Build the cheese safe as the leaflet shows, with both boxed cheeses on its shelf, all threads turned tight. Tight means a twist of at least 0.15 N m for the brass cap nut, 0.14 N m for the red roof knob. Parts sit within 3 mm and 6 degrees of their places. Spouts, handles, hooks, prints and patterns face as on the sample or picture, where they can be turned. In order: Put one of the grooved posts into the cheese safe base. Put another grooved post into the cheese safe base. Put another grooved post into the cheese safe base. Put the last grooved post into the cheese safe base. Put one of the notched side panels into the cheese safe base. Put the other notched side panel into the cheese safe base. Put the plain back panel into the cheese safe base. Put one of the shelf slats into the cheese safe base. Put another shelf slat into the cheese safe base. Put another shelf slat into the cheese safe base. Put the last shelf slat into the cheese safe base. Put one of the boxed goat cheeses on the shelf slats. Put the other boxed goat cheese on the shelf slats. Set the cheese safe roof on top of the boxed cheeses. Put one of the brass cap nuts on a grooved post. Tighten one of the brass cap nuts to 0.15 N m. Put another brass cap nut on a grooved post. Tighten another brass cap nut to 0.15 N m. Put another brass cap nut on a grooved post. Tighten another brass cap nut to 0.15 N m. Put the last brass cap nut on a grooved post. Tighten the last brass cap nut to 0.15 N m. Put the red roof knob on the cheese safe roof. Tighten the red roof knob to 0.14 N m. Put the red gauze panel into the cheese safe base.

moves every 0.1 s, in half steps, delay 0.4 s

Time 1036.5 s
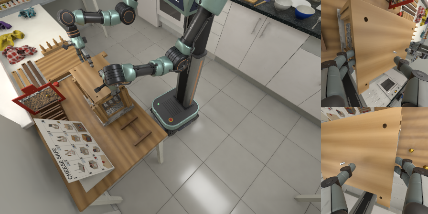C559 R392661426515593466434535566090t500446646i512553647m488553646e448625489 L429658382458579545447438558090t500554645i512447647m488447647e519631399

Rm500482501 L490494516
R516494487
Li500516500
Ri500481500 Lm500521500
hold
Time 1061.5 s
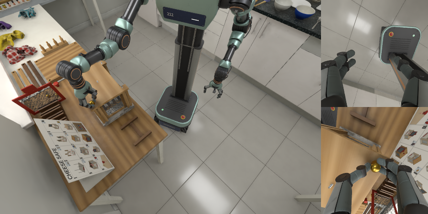C559 R407672365500600500452500412013t500484645i512513646m488516646e444627435 L597750432500600500408500539090t500554645i512447647m488447647e625645490

R499498503500606500500
R497500504500606500500
R497500504500608500500
R497498504500610500500
R497500504500608500500
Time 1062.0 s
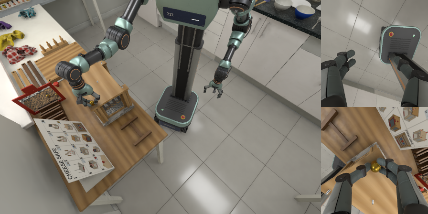C559 R407672365500600500400500495013t500484645i512513646m488516646e444626434 L597750432500600500408500539090t500554645i512447647m488447647e625645490

R498500505500606500500
R500498504500608500500
R500500504500606500500
R500500504500602500500
R500498504500562500500
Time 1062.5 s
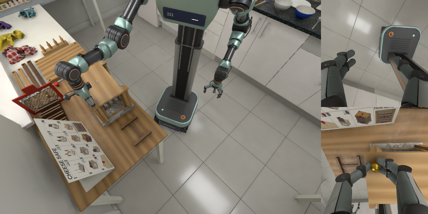C559 R407672364500600500442500582013t500484645i512513646m488516646e444625434 L597750432500600500408500539090t500554645i512447647m488447647e625645490

R502500504500522500500
R501500502t500510496i500497499m500490496
hold
hold
R501498502500490500500t500507497i500498499m500493497
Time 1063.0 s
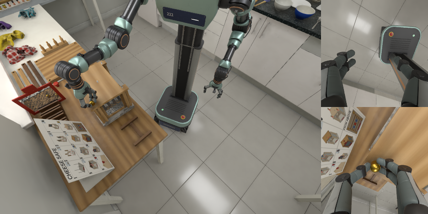C559 R406672365500600500526500597013t500484645i512513646m488515646e444625434 L597750432500600500408500539090t500554645i512447647m488447647e625645490

R502498504500476500500t500503499i500499500m500497499
R502498504500444500500t500499500i500501500m500501500
R504498503500410500500t500498500i500502500m500502500
R504498503500394500500t500497500i500504500m500504500
R504498503500390500500t500497500i500504500m500504500
